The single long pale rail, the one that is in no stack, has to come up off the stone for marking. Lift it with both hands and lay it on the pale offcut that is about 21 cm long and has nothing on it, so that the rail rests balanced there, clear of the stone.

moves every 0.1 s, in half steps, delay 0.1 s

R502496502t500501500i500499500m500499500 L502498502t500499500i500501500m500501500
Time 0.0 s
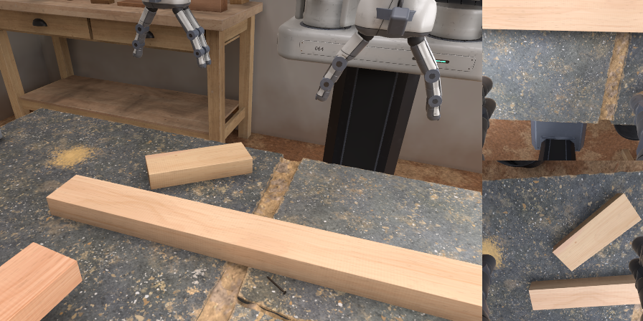C531 R467548435500600500594500466126t500425646i512574647m488574647e485492452 L552546372500600500406500534126t500575645i512426647m488426647e565489393

R502500494498504502500t500505500i500495500m500495500 L502500498498506500500t500491500i500509500m500509500
R504504480496512502500 L504506492496514502500t500494502i500503501m500503501
R508512460492526506500t500504500i500496500m500496500 L506516482494528502500t500488503i500508502m500508502
R509518438490538508500t500504500i500496500m500496500 L508528472492542504500t500498499i500504499m500504499
R509526422486546510500t500501500i500501500m500501500 L508536464490550504500i500502499m500502499
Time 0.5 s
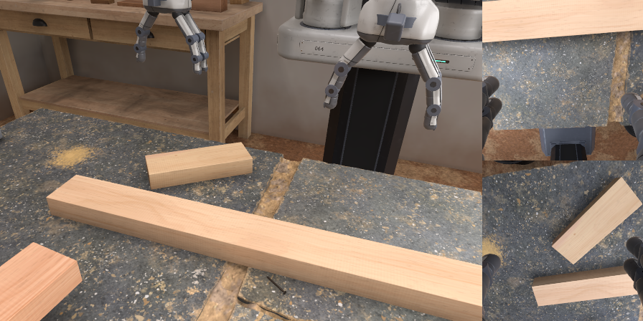C531 R468550429497600497589501454120t500431646i512568647m488568647e486493450 L552548370499600497411500546114t500565648i512433648m488433648e566490392

R509528412484548510500t500506502i500495501m500495501 L510540460490554504500t500502498i500501499m500501499
R511532410484548510500t500501500i500499500m500499500 L510542458488554504500t500498500i500502500m500502500
R511534408486548510500t500507501i500494501m500494501 L510544458488554506500t500487503i500511502m500511502
R511536408486550510500t500517502i500487502m500487502 L508544460488554506500t500496501i500503501m500503501
R511538410484550510500t500502500i500499500m500499500 L508544462488554504500t500490501i500507501m500507501
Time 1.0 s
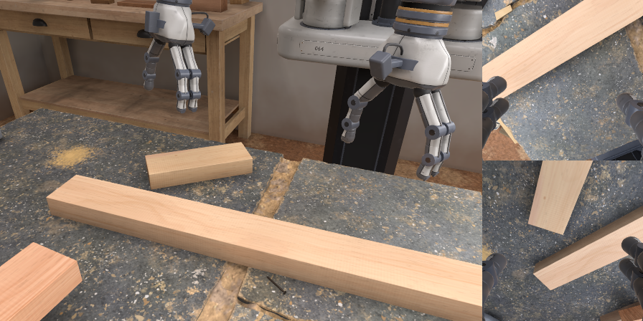C531 R470559404484598489559500419102t500441648i512560648m488560648e494502431 L554561358491599490446504584100t500558648i512442648m488442648e572502386

R511540412484550512500t500493498i500505498m500505498 L508546464488554504500t500506498i500495499m500495499
R509542412484548512500 L508548466488554504500i500495498m500495498
R509546416484548510500 L508550466488554506500
R507552422484548510500 L508550470488554506500
R505554434486546510500 L504546476490552504500i500499500m500499500
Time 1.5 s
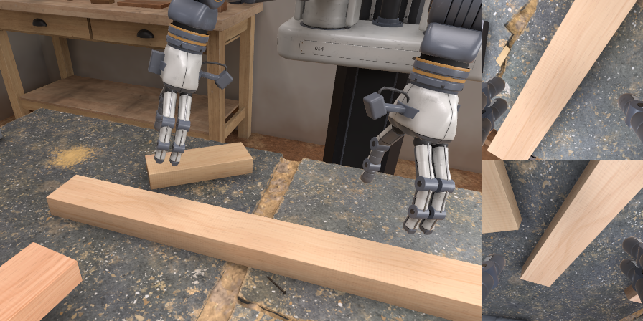C531 R471571382470594487520492402113t500434646i512565646m488565646e502514412 L555573349481597487490512599110t500564646i512437646m488437646e578514379

R504554448486542510500 L504542484490546504500
R500544468488534508500 L502532490492536504500
R500534486492522506500 L502522496494526502500
R500518496496512502500 L500510500496514500500
L500502502498506500500
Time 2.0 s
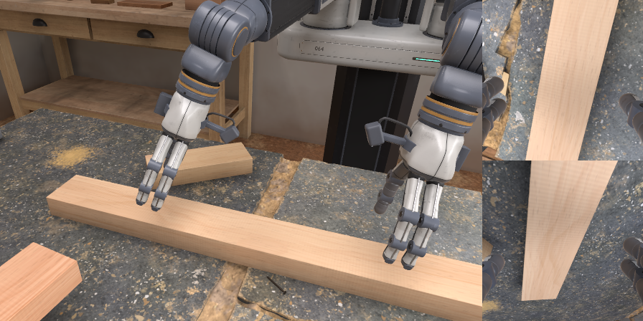C531 R471582374461591489495486401114t500434646i512565646m488565646e506525404 L555581346476596487518517597110t500564646i512437647m488437647e581521377

L500498502
hold
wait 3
R500494502 L502496502
L502494502
R500494502
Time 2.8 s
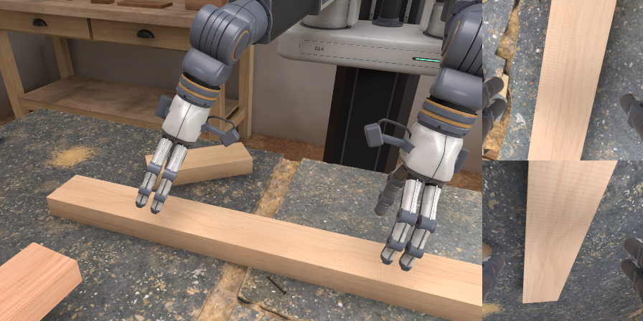C531 R471582374461592488495485401114t500434646i512565646m488565646e506525404 L555582346476596487518518597110t500564646i512437647m488437647e581521377

hold
hold
R502500502t500501500i500499500m500499500 L500500502t500499500
R500512502t500506500i500494500m500494500 L500512502t500495500i500505500m500505500
R498528502 L498526502502500500500t500495500
R494542502i500495500m500495500 L496540500i500505500m500505500
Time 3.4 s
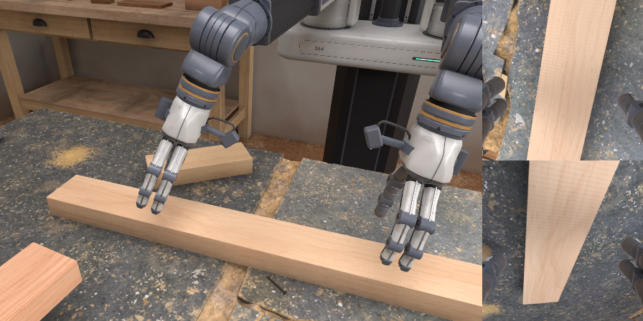C531 R471584374461592488495485401107t500437646i512562646m488562646e506525404 L555583346476596487518517597105t500561646i512439647m488439647e581522377

R494550502500502500500 L496548500t500498500i500504500m500504500
R494548500t500497500 L498548500
R496540500t500503501i500495501m500495501 L498542500t500501500i500501500m500501500
R498528500t500501500i500499500m500499500 L498528500t500496501i500505501m500505501
R498518500i500501500m500501500 L498516500t500498500i500501500m500501500
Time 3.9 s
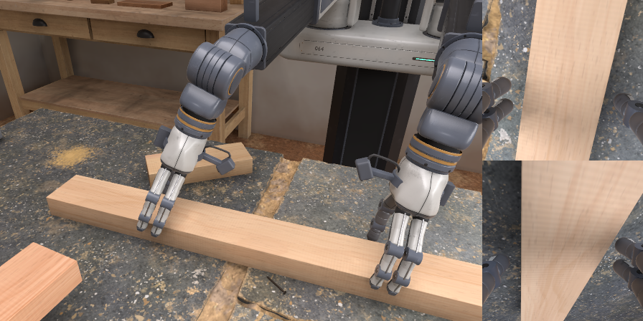C531 R469596374461592489494485401098t500441646i512556647m488556647e505536403 L554595346476596488518516597097t500559646i512444647m488444647e580533376

R500508502i500502500m500502500 L500506502t500496500i500504500m500504500
Lt500501499i500498499m500498499
Li500498500m500498500
hold
hold
Rt500509500i500492500m500492500 Lt500490500i500509500m500509500
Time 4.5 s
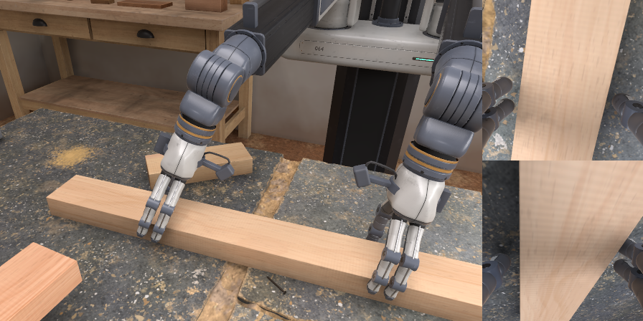C531 R469597374461592489494485401101t500440646i512558647m488558647e505538403 L554596346476596488518517597096t500558645i512444647m488444647e580534376

Rt500513500i500488500m500488500 Lt500486500i500511500m500511500
Ri500488500m500488500 Li500511500m500511500
Ri500488500m500488500 Li500512500m500506500
Rt500493500i500501500m500488500 Lt500507500i500500499m500501500
Rt500494500i500499500m500500499 Lt500497501i500506500m500507500
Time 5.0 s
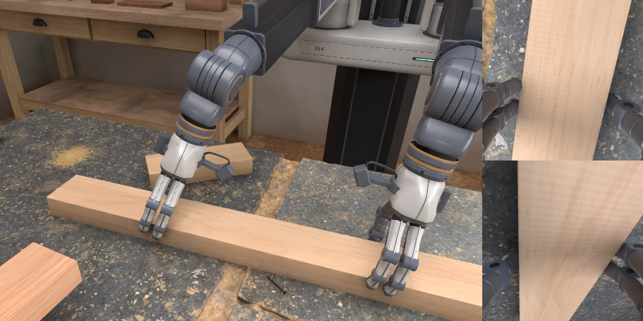C531 R469597374461592489494485401080t500449646i512549647m488544647e505538403 L554596346476596488518517597078t500548645i512454647m488452647e580534376

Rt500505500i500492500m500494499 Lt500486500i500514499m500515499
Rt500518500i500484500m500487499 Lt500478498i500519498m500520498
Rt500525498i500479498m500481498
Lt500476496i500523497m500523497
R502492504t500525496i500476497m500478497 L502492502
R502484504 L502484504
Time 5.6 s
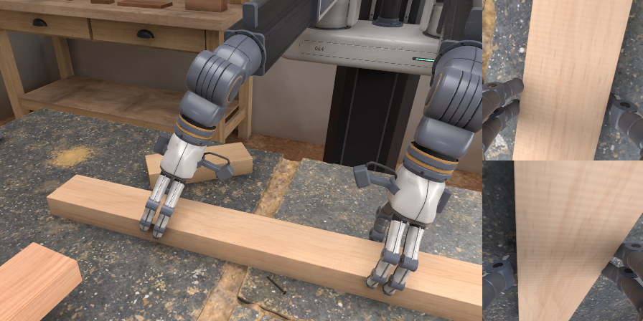C531 R469597374461592489494486401076t500452646i512547647m488543646e505538403 L554597346476596488519516597074t500546646i512456647m488454646e580534375

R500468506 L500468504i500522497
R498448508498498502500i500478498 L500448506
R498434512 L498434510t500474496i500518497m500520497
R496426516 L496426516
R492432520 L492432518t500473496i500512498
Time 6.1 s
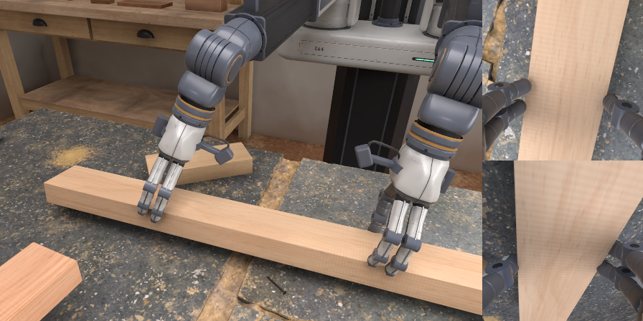C531 R468587376461591489493485401065t500456645i512542647m488533646e504529405 L553585347476596488519517597042t500530644i512472645m488470645e579524378

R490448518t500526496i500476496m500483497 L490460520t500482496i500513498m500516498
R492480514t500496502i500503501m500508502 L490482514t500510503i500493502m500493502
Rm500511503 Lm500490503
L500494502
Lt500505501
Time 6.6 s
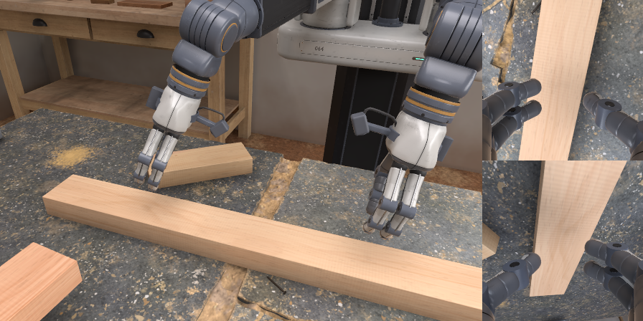C531 R467581379461591488494485401046t500468645i512531646m488531646e503523408 L552580350476596488518517597046t500532645i512469646m488469646e578520380

Rt500495500i500505500m500505500 Lt500505500i500495500m500495500
Rt500487500i500512500m500513500 Lt500512500i500487500m500488500
R502498500t500480500i500520500m500520500 L502498500t500520500i500480500m500480500
R504500496500500502500t500476500i500525500m500525500 L502500496t500520500i500477500m500477500
R506502494t500482500 L504502494498500500500t500516500
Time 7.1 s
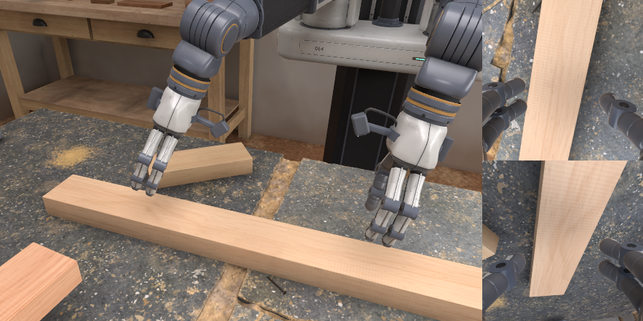C531 R467581378461591488494485401086t500447646i512551647m488551647e503524408 L552580350476596488518517597085t500551646i512449647m488449647e578520380

R506502494500502502500 L504502494i500491500
R504502496t500496500 L504502494
R506502494498500502500 L502502494
R506502494498500504500 L504502494498502500500
R506502494 L504500494
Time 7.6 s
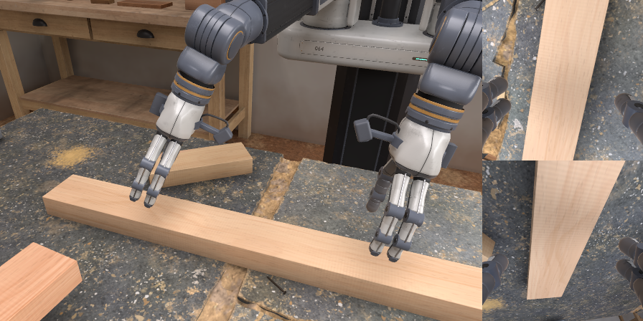C531 R468582376459590488494484401106t500437646i512561647m488561647e505525406 L552581348476596487518517597102t500560646i512440647m488441647e578521378

R504502494 L504500494
R504502494500500502500 L502502494498500502500
R506502496 L502502494
R506500496500502502500 L502500496
L502498498
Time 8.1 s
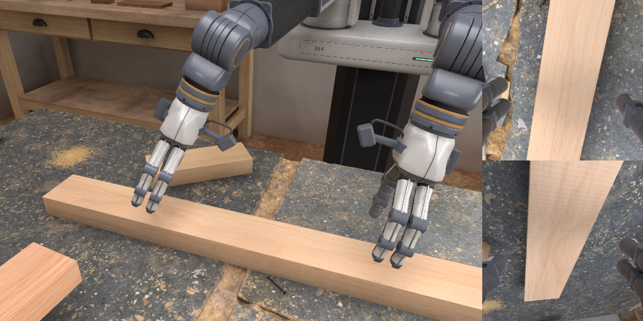C531 R469583375457590489494484401107t500437646i512561647m488561647e507527404 L553582346475596486519519596102t500560645i512440647m488441647e579522377

R502498500
L502498502
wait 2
R500500502t500502500i500499500m500499500 L500500502t500499500i500501500m500501500
R498512500t500504500i500498500m500498500 L500510500t500495500i500502500
R496526500t500510501i500493501m500493501 L498524500t500491501i500505501m500505501
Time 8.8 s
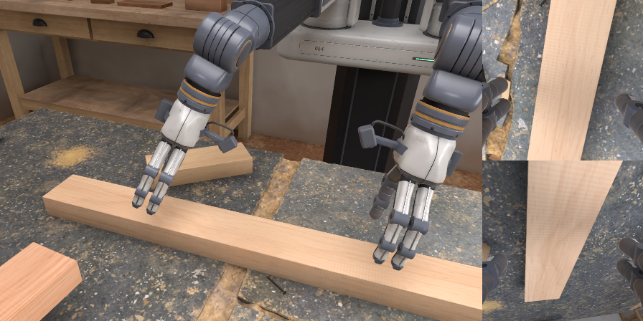C531 R469584374457590489493484401105t500438646i512561647m488560647e507528404 L553583346475596486519519596101t500559645i512441647m488441647e579523377

R496540500t500503501i500497501m500497501 L498540500t500498500i500502500m500502500
R494546500t500509501i500492501m500492501 L496548500t500495501i500505501m500506501
R494544498t500498500i500499500m500499500 L498548500t500490501i500509501m500509501
R494540500t500504500i500496500m500496500 L498540500t500503500i500499500m500499500
R498528500t500494499i500505499m500505499 L498528500t500507499m500496499
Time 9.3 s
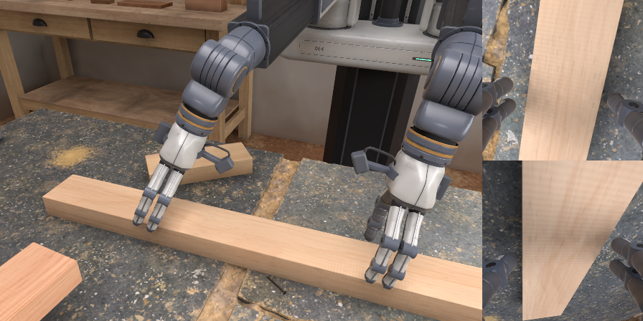C531 R468594374457590489493484401090t500446647i512554648m488554648e506536403 L552593345475596486519519596086t500551647i512447648m488448648e579531376

R498518502 L498516500i500495499
L500506500
hold
hold
hold
